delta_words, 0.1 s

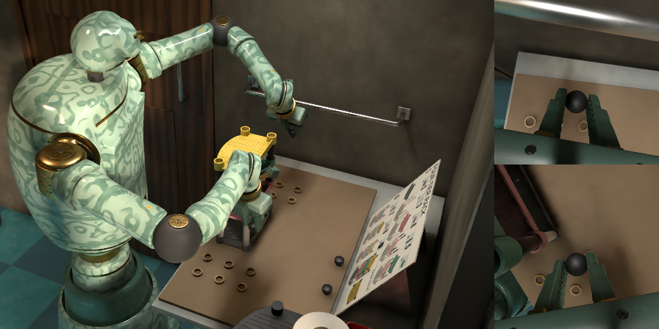R 30 952 1056, 13 98 16, 79 0 -61, 25. L 157 909 1449, 27 85 46, 88 -1 -48, 25. Base. Camera 1114, 1 59 81, 100 -2 0

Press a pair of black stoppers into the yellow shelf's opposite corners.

R up 39 away 1 tipaway 0 close 25 L left 8 up 49 near 8 tipaway 1 cw 4 close 25
